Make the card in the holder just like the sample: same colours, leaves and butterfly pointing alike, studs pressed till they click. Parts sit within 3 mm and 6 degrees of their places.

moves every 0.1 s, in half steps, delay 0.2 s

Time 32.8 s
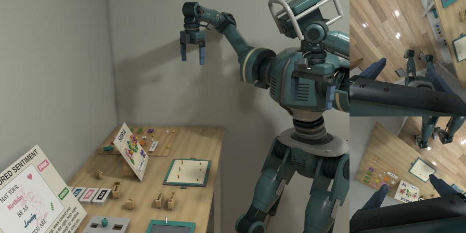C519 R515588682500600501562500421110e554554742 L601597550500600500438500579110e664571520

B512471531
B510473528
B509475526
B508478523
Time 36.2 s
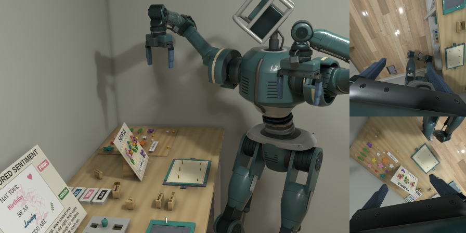C519 R483588672500600501576500435110e509555740 L594597559500600500423500564110e661571543

R476562553500540500460e529528535
R477562555500540500460e539518532
R477562557500540500460e541510527
R475564557500540500460e540504522
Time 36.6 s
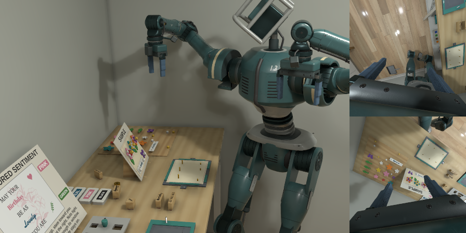C519 R478601682500600500553500415079e513563747 L594597559500600500423500564110e661571543

R475564555500538500464
R477562555502538499500
R477562557502540501500
R477562555501540502500
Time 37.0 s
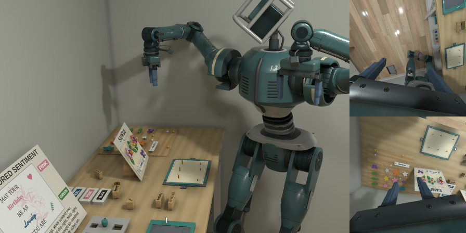C519 R473613692501600500529499404047e521564752 L594597559500600500423500564110e661571543

R477562555501538502500
R477560555500538500500
R477562555500540500500
R475564555502540501500
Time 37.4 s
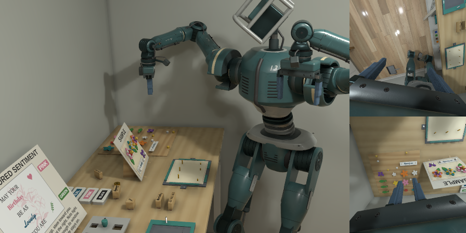C519 R468628705500600500497500400025e525564754 L594597559500600500423500564110e661571543

R477562557502538501500
R477562555501538502500
R477562555500538500500
R477562555500538500500
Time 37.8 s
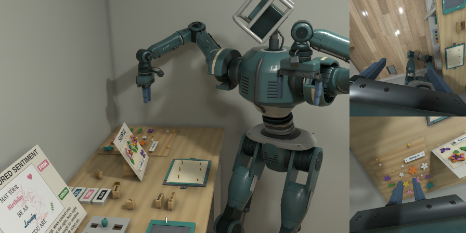C519 R462641717501600500469500405025e525565754 L594597559500600500423500564110e661571543

R477562555501538502500
R477562555502540501500
R477562555502540501500
R477562555501538502500
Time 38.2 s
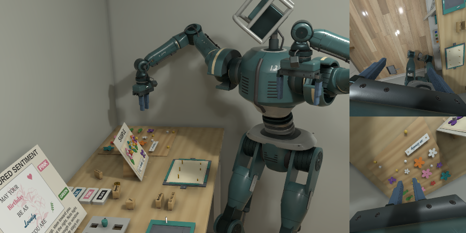C519 R457655728500600499443500418025e521568754 L594597559500600500423500564110e661571543

R477560555501538502500
R477560555500538500500
R477560550500538500500
R478558546501538502500
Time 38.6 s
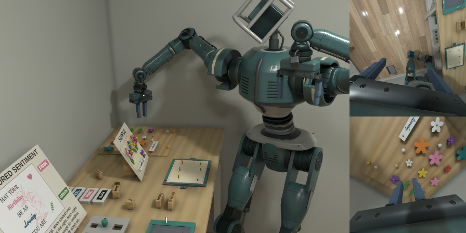C519 R452668740500600500422500438025e515573753 L594597559500600500423500564110e661571543

R482552539501538502500
R488546531501536502500
R491542519502528501500
R495536510502518499500
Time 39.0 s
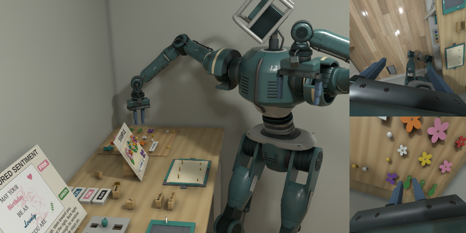C519 R448680749500600500409500459025e508580751 L594597559500600500423500564110e661571543

R499522504500508500500
hold
hold
hold
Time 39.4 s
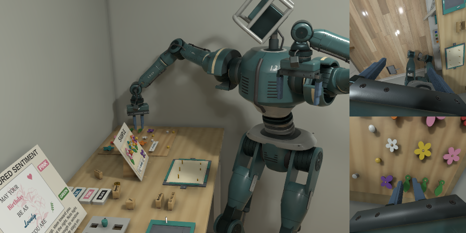C519 R446689752500600500403500477025e504584749 L594597559500600500423500564110e661571543

R500504487
R501510477
R501514483
R500516494
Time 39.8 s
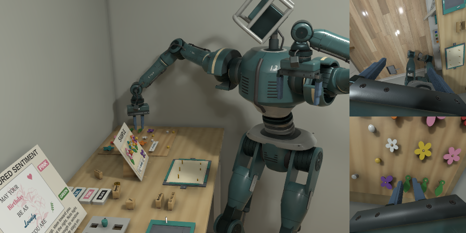C519 R446689752500600500403500477025e504584749 L594597559500600500423500564110e661571543

R498514501
R498508501
R500504500
hold
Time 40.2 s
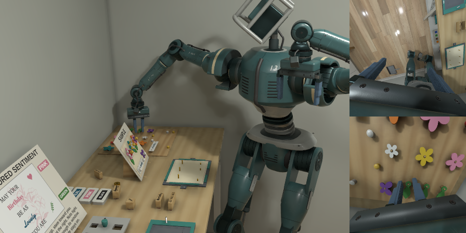C519 R447692749500600500403500477025e502585748 L594597559500600500423500564110e661571543

hold
R500500500500500500485
hold
hold
R500502500
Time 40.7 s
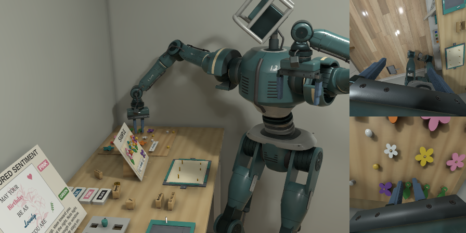C519 R447692749500600500403500477025e502585748 L594597559500600500423500564110e661571543

hold
hold
R500484500
R501468498500502500500
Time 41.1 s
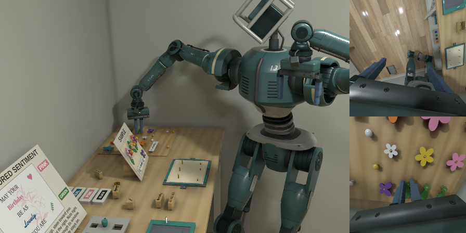C519 R447692749500600500403500477013e502585748 L594597559500600500423500564110e661571543

R511456480500514500500
R521458456500528500500e526466509
R528470433500536500500e520466505
R535486421500536500500e510470497
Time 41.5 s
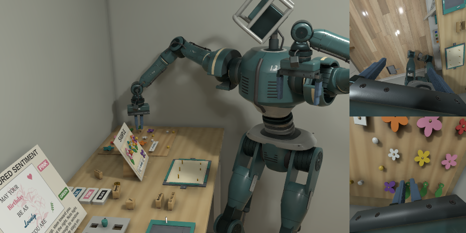C519 R448686746500600500401500483013e504582749 L594597559500600500423500564110e661571543

R539496412498538501500e502474493
R541500411498538501500e495482491
R541500411498538501500e490486488
R541502411498538499500e488492489
